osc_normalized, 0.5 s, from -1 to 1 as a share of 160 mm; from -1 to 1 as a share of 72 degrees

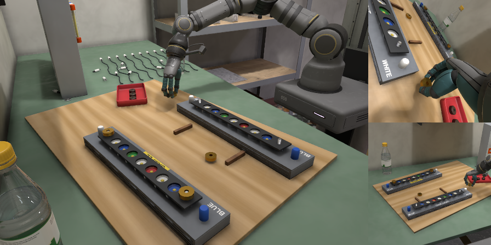R 573 -140 61, 0 0 -100, 79 61 0, 21, tips 13 21 104, 17 54 105, 3 55 105. Base. Camera 911 654 411, -38 -80 -47, -90 44 -3

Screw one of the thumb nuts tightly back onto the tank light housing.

[-0.108, 0.224, 0.203, -0.002, -0.003, 0.479, 0.84, 0.000, 0.000, 0.000, 0.000, 0.000, 0.000, 0.000, 0.000, 0.000, 0.000, 0.000, 0.000]
